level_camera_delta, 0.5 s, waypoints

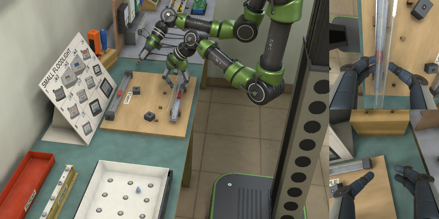R -115 970 1691, -50 85 15, 29 0 96, 44, tips 0 -31 145, 12 30 146, -12 30 146. L 44 964 1453, -2 100 0, -98 -2 18, 20, tips 0 15 142, 12 -22 147, -12 -22 147. Base. Camera 1062, 0 60 80, 100 0 0

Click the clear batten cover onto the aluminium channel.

R500500500500500500501t500500500i500500500m500500500 L484511503502500513485t500474487i500527489m500527489 B500500500
